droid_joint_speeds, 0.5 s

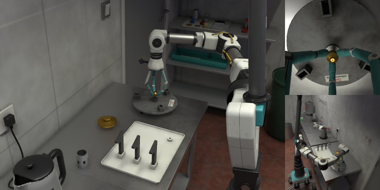R joints 113 70 -99 94 -84 93 -39, 542 -377 79, -2 3 -100, -47 -88 -2, 19, tips 0 -15 197, 13 9 198, -15 9 198. Torso joints 213. Base. Camera 37 989 897, 34 -80 -50, -92 -40 2

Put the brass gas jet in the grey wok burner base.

[-0.01, -0.02, 0.00, 0.01, -0.02, 0.01, -0.02, 0.97, 0.000, 0.000, 0.000, 0.000, 0.000, 0.000, 0.000, 0.000, 0.000, 0.000, 0.000, 0.000, 0.000]
